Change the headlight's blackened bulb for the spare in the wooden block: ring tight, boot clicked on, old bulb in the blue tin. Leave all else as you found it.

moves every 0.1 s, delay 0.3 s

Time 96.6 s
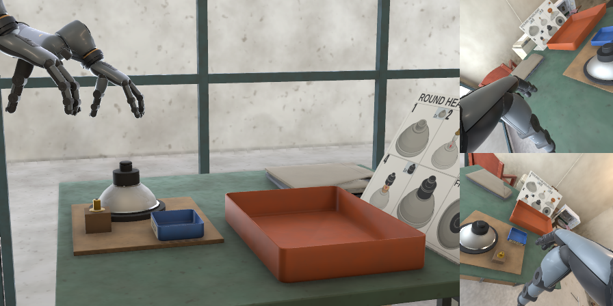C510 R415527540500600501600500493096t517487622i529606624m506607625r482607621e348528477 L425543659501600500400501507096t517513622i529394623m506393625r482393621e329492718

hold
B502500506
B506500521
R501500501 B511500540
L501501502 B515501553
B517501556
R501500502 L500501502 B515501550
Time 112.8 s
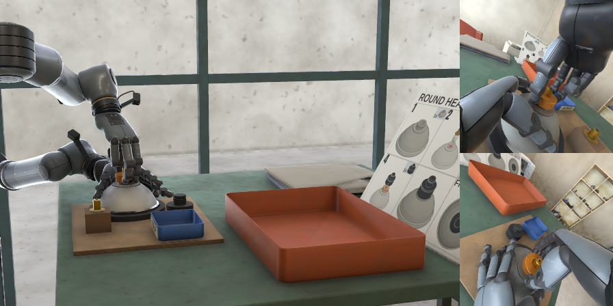C510 R442570591500600500554500416044t517515624i526576625m506574625r487540567e405502527 L443579590523540411403510479096t521515621i531380617m506390623r478356597e335585675

R502500501500464500500t501523495i499488497m500489496r500500497e488494475
R501500501501454500500t502529493i499484496m500485495
R501500501501448499500r500500497e475494458
R501500501501445499500t504528493r500500497
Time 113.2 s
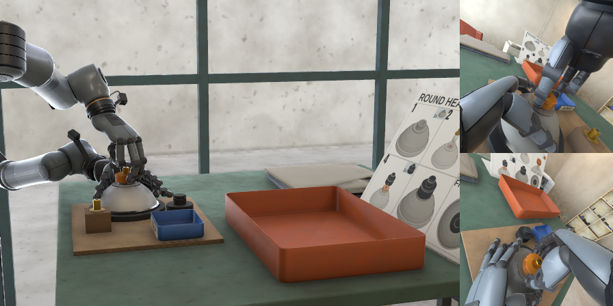C510 R442570591499600500578500438041t516517623i526574625m506573625r487540566e402501521 L443579590523540411403510479096t521515621i531380617m506390623r478356597e334585675

R500500501500444500500t505529493r500500497
R500500501500445500500i499486497r500500497e474495471
R500500501501447500500e480486483
R500499501502454500500r500501497
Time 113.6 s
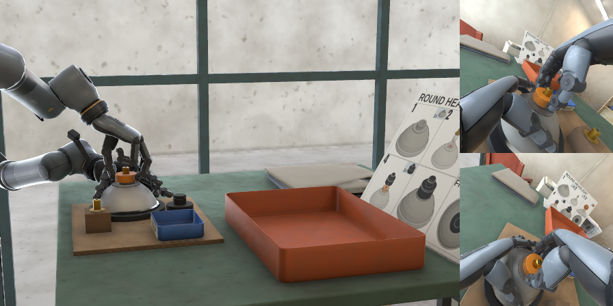C510 R442570591499600500599501512039t515518623i526573624m506573624r487540562e393499505 L443579590523540411403510479096t521515621i531380617m506390623r478356597e335585676

R500499502502463500500
R500499502501467500500e501489505
R499499501500468499500i499485497r500501498
R499499502500467499500e507511503
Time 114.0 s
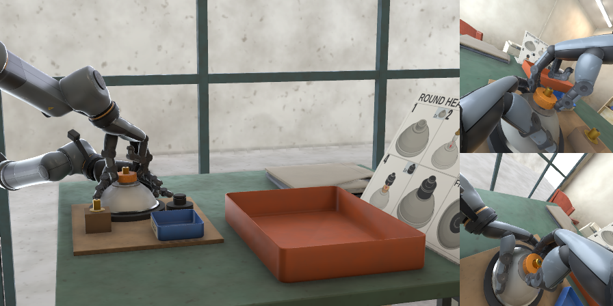C510 R442570591499600499565501576039t516518623i526573624m506573624r487541559e385494497 L443579590523540411403510479096t521516621i531380617m506390623r478356597e334585676

R499499502501466500500e511527502
R498499501501464501500e513536503
R498498501500457500500
R498498501500448500500
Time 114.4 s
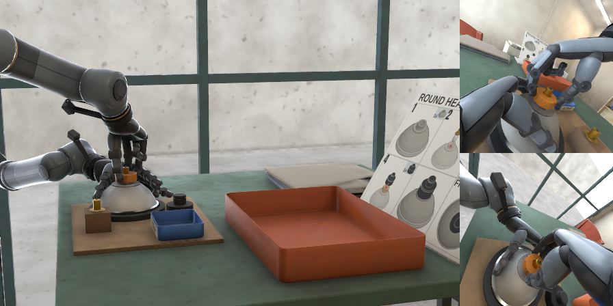C510 R442570591500600499522501597039t516518623i526573625m506572624r487542557e386494498 L443579590523540411403510479096t521516621i531380617m506390623r478356597e334585675

R498498501501443501500
R498499500501443501500
R498499500500443501500e523509546
R499499500500443500500e521501548
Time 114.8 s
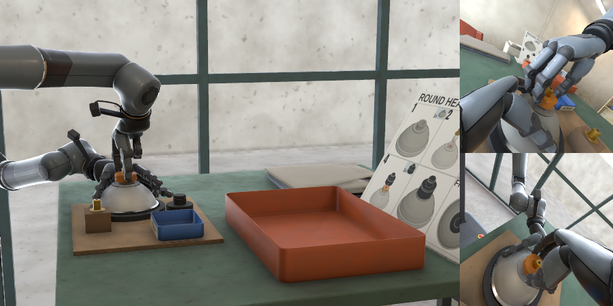C510 R442570591501600499456501590038t516518623i526572625m506572624r487542556e394507504 L443579590523540411403510479096t521516621i531380617m506391623r478356597e334585675

R499500500500443500500e517498546
R499500499499445500500e512489542
R499500500498455500500e506484532
R500500500498468501500e502483523
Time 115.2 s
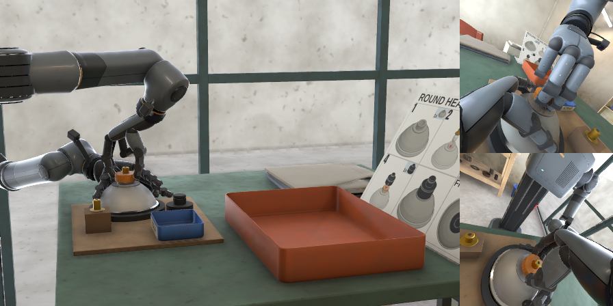C510 R442570591501600501403501526038t517517623i526572625m506571624r487542556e404511523 L443579590523540411403509479096t521516621i531380617m506391623r478356597e334585675

R500500499499483501500
R500500500499494500500
hold
hold
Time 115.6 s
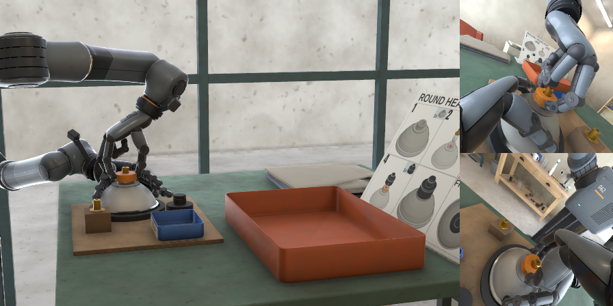C510 R442569590500600501405500468037t518518623i526572625m506570624r487542556e407506537 L443579590523540411403510479096t521516621i531380617m506391623r478356597e334585675

R500500500499501501500t501515497i499493498m500494498
Rt501500500i500499500m500499500
R500501499499502500500t500499500i500501500m500501500
R500501499499503500500t500499500i500502500m500502500
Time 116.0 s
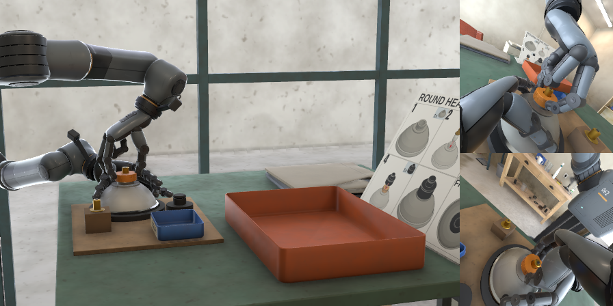C510 R442569590500600501406501466037t518517623i526572625m506570624r487542556e407505537 L443579590523540411403510479096t521516621i531380617m506391623r478356597e334585675

R501501499499504501500t500499500i500502500m500503500
R501501499499507501500t500499500i500503500m500503500
R501501500499518500500t499495500i501508500m500508500r500499504e498497493
R501501499500530500500m500508500r500499505
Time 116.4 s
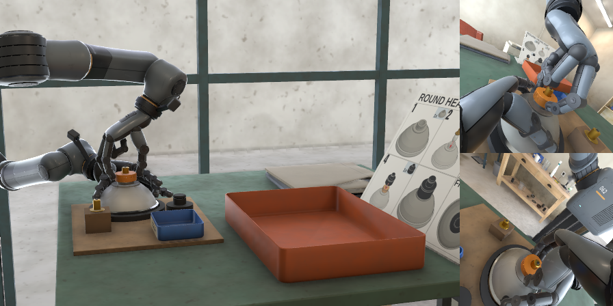C510 R441569590500600501405500469042t518514624i526574625m506572624r487542556e407505537 L443579590523540411403510479096t521516621i531380617m506391623r478356597e334585675

R501500499500543501500t499497500r500500506
R501500499500553501500t499501500i500501500r500499506e489495462
R501500500500558501500r500499505
R500500500500559501500e478487453
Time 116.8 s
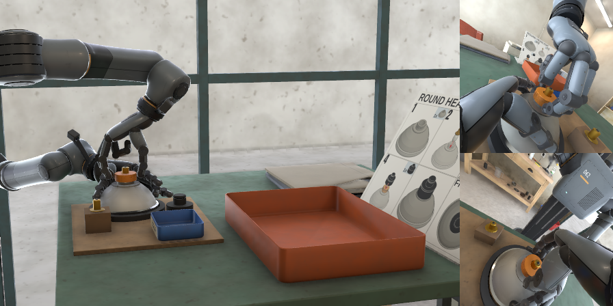C510 R441570591500600500400500503054t518510624i527581625m506580624r487541560e407504534 L443579590523540411403510479096t521516621i531380617m506391623r478356597e334585675

R501500500500559501500t500501500
R502500500500558500500r500500501e471479460
R501500500501553500500
R501501500501547500500e476475480
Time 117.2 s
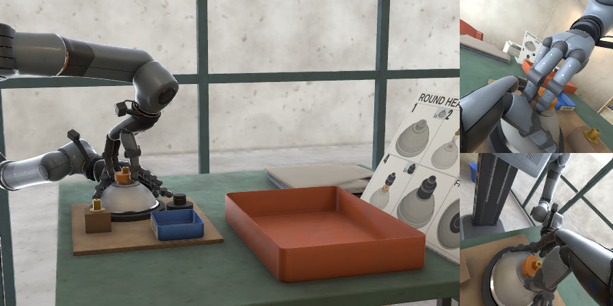C510 R441570591500600499437501578054t517511624i527581625m506582624r487540566e400501516 L443579590523540411403510479096t521516621i531380617m506391623r478356597e334585675

R502501500500541500500
R502500501500534500500
R501501501501529499500
R501501500501527499500
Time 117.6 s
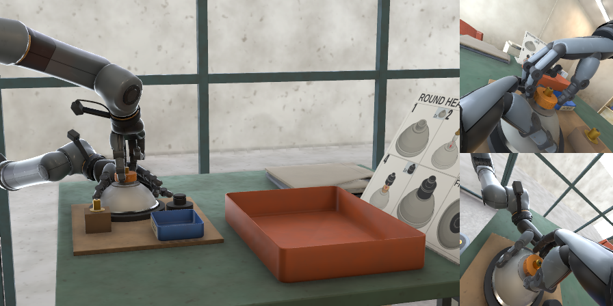C510 R441570591499600499509501600054t517511624i527581625m506582624r487540567e390492503 L443579590523540411403510479096t521516621i531380617m506391623r478356597e334585675

R501501500500527500500e495493498
R501501500500529501500
R502501500500532500500
R502501500500533499500
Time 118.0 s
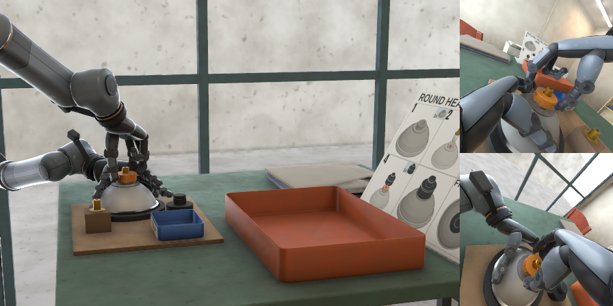C510 R441570591500600500550500586054t517511624i527581625m506581624r487540567e385482503 L443579590523540411403510479096t521516621i531380617m506391623r478356597e334585675

R502500500500538500500
R502501500500548500500
R502501500500556500500e524499531
R501501501500558500500
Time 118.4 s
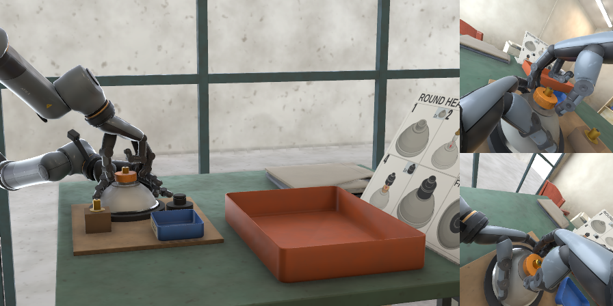C510 R441570591500600499585501553054t517511624i527581625m506581624r487540567e385486501 L443579590523540411403510479096t521516621i531380617m506391623r478356597e334585675

R501500501500558500500e526497547
R500501499499559501500
R500500499499553501500e518501544
R499501500499541502500
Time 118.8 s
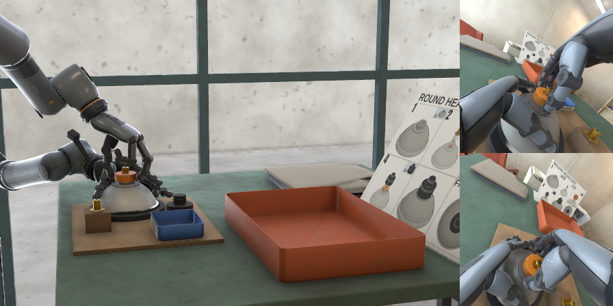C510 R442570591500600501596500473054t517511624i527581625m506582624r487540567e394487512 L443579590523540411403510479096t521516621i531380617m506391623r478356597e334585675

R499501500499526501500
R500501500499512501500
hold
hold
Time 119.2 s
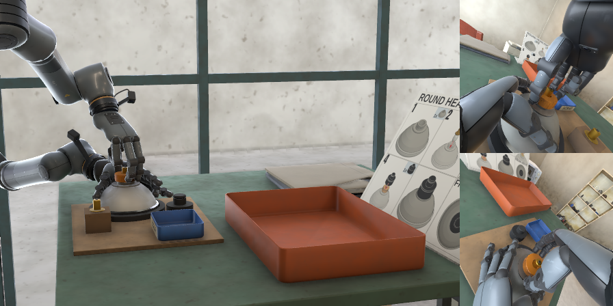C510 R442569591500600501556500417054t517511624i527581625m506582624r487540567e401487529 L443579590523540411403510479096t521516621i531380617m506391623r478356597e334585675

R501501500500498500500t500502500i500498500m500498500
Rt500505500i500495500m500495500
R501500500500498501500
R501500500500497501500t500505500i500495500m500495500
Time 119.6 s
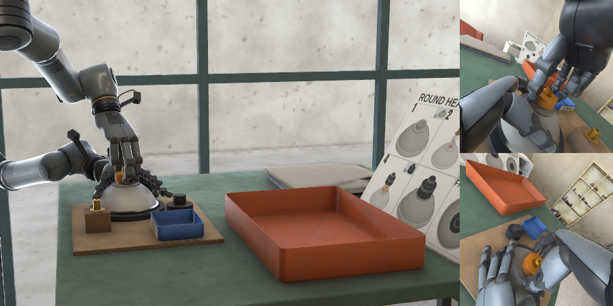C510 R442570591500600500551500414054t517512624i527581625m506581624r487540567e402488532 L443579590523540411403510479096t521516621i531380617m506391623r478356597e334585675

R501501500500495500500t500504500i500495500m500495500
R501501500500492500500t500504500i500499500m500495500
R501501500500482500500t500502500i500498500m500499500
R501501500500470500500t500510499i500495499m500496499r500500498e491495478
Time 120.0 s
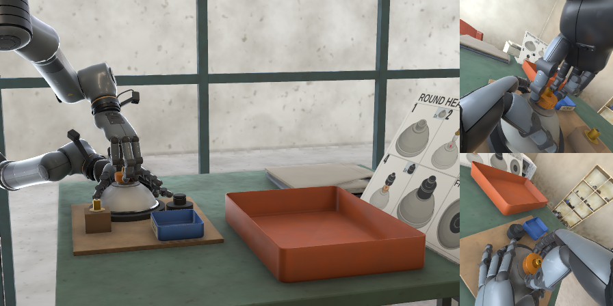C510 R442570591500600500555500417043t517517624i526576625m506576624r487540567e402488531 L443579590523540411403510479096t521516621i531380617m506391623r478356597e334585675

R501501500501457500500t501517497i499491499m500493498r500500497
R502500501501447499500t501519496i499490498m500491497e480498457
R502500500501442499500t502521495i499489498m500489497r500500497
R502500501501442500500i499489498r500500497e473503456
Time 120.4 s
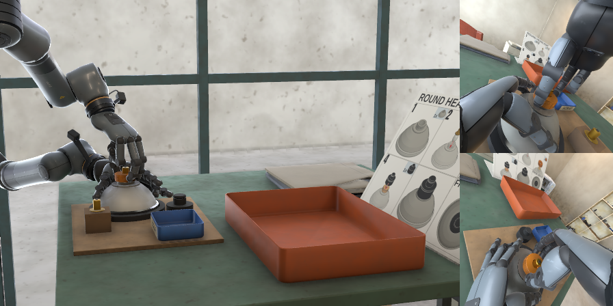C510 R442570591499600500580500441040t517518624i526575625m506575625r487540566e400487526 L443579590523540411403510479096t521516621i531380617m506391623r478356597e334585675

R501500501501443500500r500500497
R501500501501445499500r500500497e478497476
R501500501501456499500e486489491
R501500501501468500500r500501497
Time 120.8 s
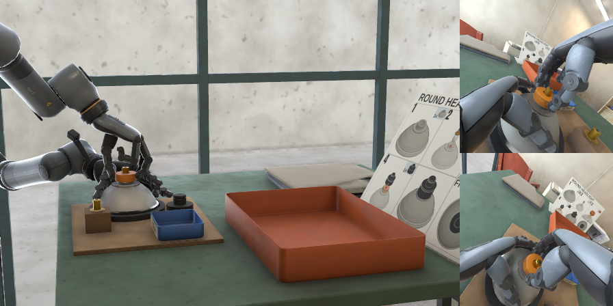C510 R442570591499600499598501522039t516519623i526573625m506574624r487540562e391487507 L443579590523540411403510479096t521516621i531380617m506390623r478356597e334585675

R501500501501473500500
R501500501501475500500
R501500501500475500500t503521496r500501499
R500500501500474500500e506513498
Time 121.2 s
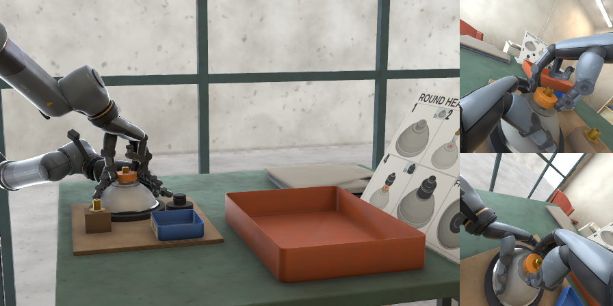C510 R441570591499600499567501574039t516518623i526573625m506573624r487541559e384484501 L443579590523540411403510479096t521516621i531380617m506391623r478356597e334585675

R500500501500473500500e508529491
R500500500501473500500e509532493
R499500501500472501500e511533497
R499500501500463501500
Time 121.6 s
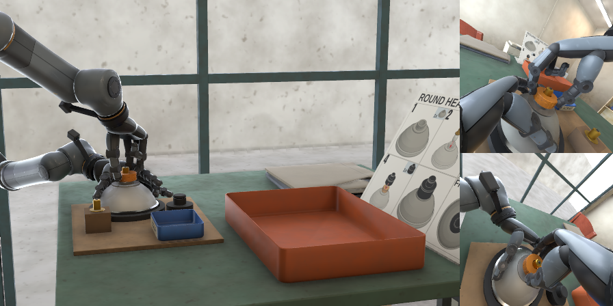C510 R442570591500600499534501594039t517518624i526573625m506573624r487542557e385483503 L443579590523540411403510479096t521516621i531380617m506391623r478356597e334585675

R499500500501452501500
R499499500501446501500
R499499500500443500500e528520538
R499500500500441500500
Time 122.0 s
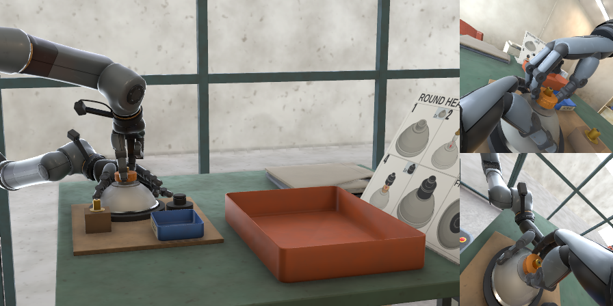C510 R442570591501600499485501599039t517518624i526573625m506573624r487542557e390497502 L443579590523540411403510479096t521516621i531380617m506391623r478356597e334585675

R499500499500441501500e523510548
R500501499500441501500e518502549
R500501500499441500500
R500501500498450500500e508499535
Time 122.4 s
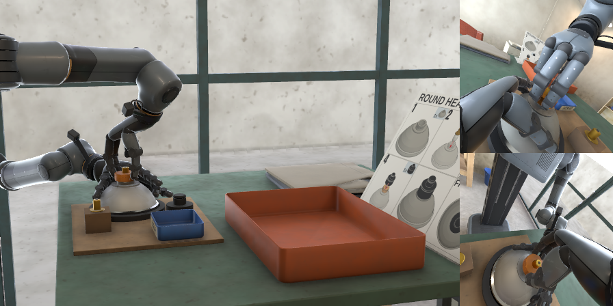C510 R442570590501600501415501553039t517518624i526573625m506573624r487542557e401506517 L443579590523540411403510479096t521516621i531380617m506391623r478356597e334585675

R500501500498463500500e504491525
R500501499499479501500
R500501499499492501500
hold
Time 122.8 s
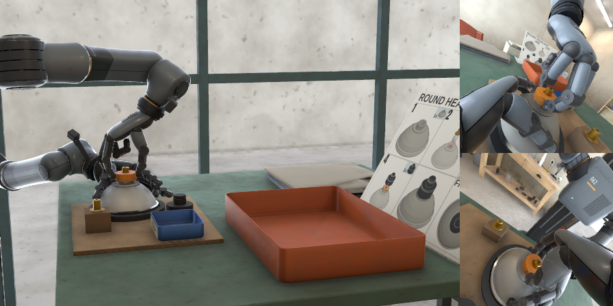C510 R442569590500600501403501478038t518518624i526573625m506572624r487542557e407506535 L443579590523540411403509479096t521516621i531380617m506391623r478356597e334585675

R500501500499499500500
hold
Rt501519496i499492498m500493498r500501499
R500501499500501501500t500509499i500496499m500497499
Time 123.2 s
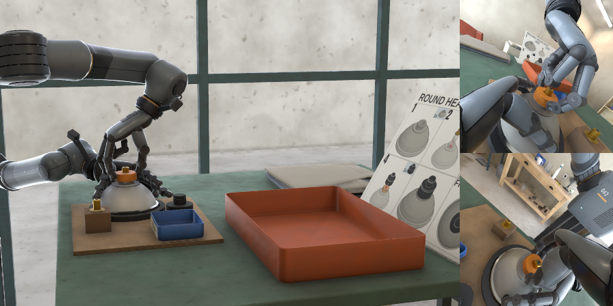C510 R442569590500600501406500466038t518518624i526573625m506572624r487542557e407505538 L442579590523540411403510479096t521516621i531380617m506391623r478356597e334585675

R500501499500502501500t500499500i500501500m500501500r500499500
R500501500499502500500t500499500r500499501
R500501500499502500500t500499500i500502500m500502500
R501501500500503500500t500499500i500503500m500502500e499497499
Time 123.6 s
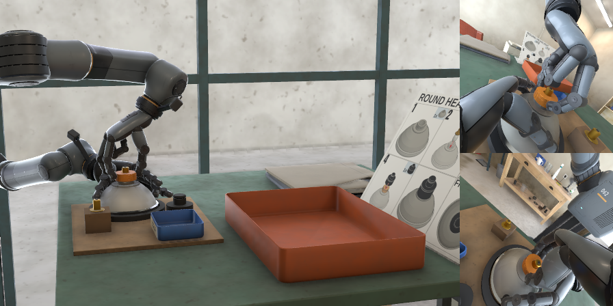C510 R442569590500600501406500466040t517517624i526573625m506573624r486543556e407505538 L442579590523540411403509479096t521516621i531380617m506391623r478356597e334585675

R501501499500506501500t500497500i500504500m500504500e499498498
R501500499500515501500t500495500i501506500m500507500r500499504
R501500500500526500500r500499505
R501500500500539500500t500499500r500499505e495497477
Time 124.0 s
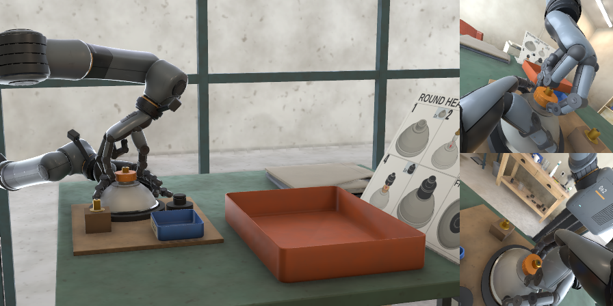C510 R442569590500600500405500470045t517514624i526576625m506575624r487542557e407504538 L443579590523540411403510479096t521516621i531380617m506391623r478356597e334585675

R500500500500551501500r500499505
R500500500501557501500t500502500r500500504e485492456
R500500500501558501500r500500503
R501499501500559501500e475483455
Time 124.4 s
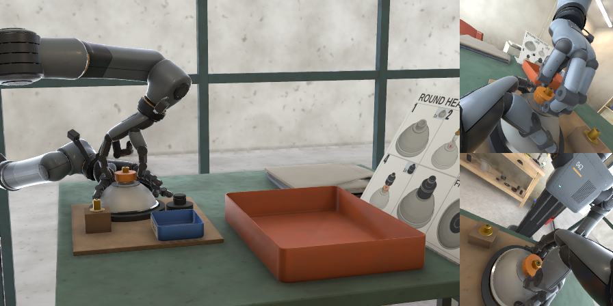C510 R442569590500600499401501517054t517510624i527581625m506581624r487541563e406504532 L443579590523540411403509479096t521516621i531380617m506391623r478356597e334585675

R501500501500559501500r500500501
R501500501501554500500e472477467
R501501500501548500500
R502501500500543500500
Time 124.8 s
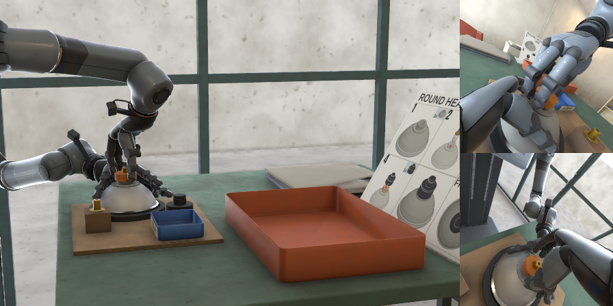C510 R441569591500600499451501587053t517512624i527581625m506582624r487540566e399499513 L443579590523540411403509479096t521516621i531380617m506391623r478356597e334585675

R502501501500536500500e484474495
R501500501501529499500
R501500501501527499500
R501501500500526500500e494489500
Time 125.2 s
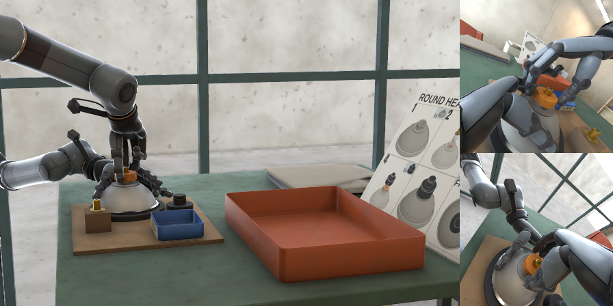C510 R442570591499600499518501598053t517512624i527581625m506581624r487540567e388489503 L443579590523540411403510479096t521516621i531380617m506391623r478356597e334585675

R501501500500527500500e497508492
R501502499500532500500
R502501499500535500500
R502500501500538499500
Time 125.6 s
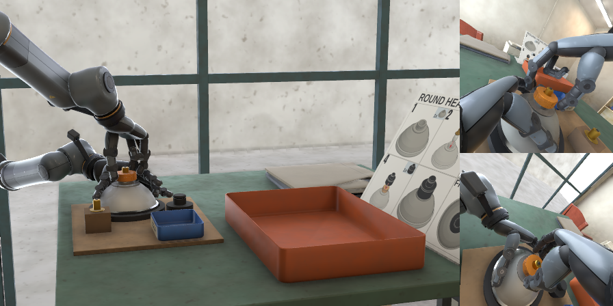C510 R441569591499600499556501583053t517512624i527581625m506581624r487540567e384481503 L442579590523540411403510479096t521516621i531380617m506391623r478356597e334585675

R502501501500547500500
R502501500500555500500e523501527
R502500500500558500500
R501500501500558500500e526496546
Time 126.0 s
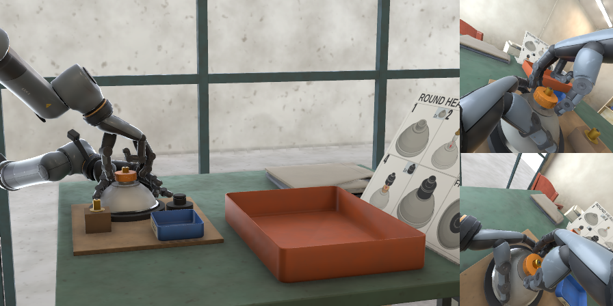C510 R441569591499600500591501541053t517512624i527581625m506581624r487540567e386487501 L442579590523540411403510479096t521516621i531380617m506391623r478356597e334585675

R500501500499558501500
R500501499498555501500
R499501500499543501500e514502536
R499501500499529501500
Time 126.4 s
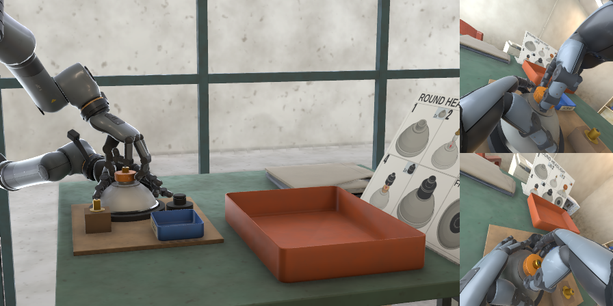C510 R442569591500600502590500457053t517512624i527581625m506581624r487540567e396487516 L442579590523540411403510479096t521516621i531380617m506391623r478356597e334585675

R500500500499514501500
hold
R501501500500501501500
hold
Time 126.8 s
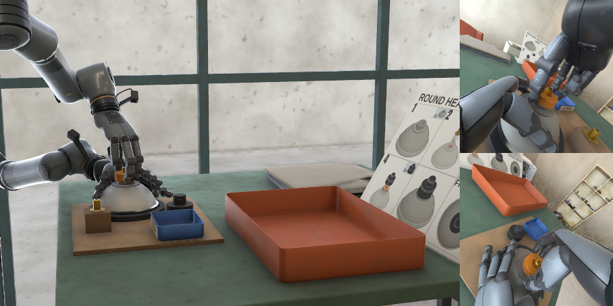C510 R442569591501600500553500415053t517512624i527581625m506581624r487540567e402487531 L442579590523540411403510479096t521516621i531380617m506391623r478356597e334585675

hold
R501501500500498500500t500504500i500496500m500496500
Rt500505500i500495500m500495500
R501501499500498500500i500495500
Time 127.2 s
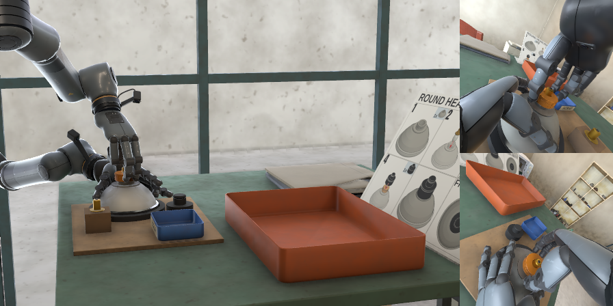C510 R442569591500600500551500414053t517512624i527581625m506581624r487540567e402488532 L443579590523540411403509479096t521516621i531380617m506391623r478356597e334585675

R501500499500497500500t499504500i500495500m500495500
R501500500500495500500t499500500i500495500m500495500
R501501500500492500500i500499500
R501501500500482500500t500504500i500498500m500499500
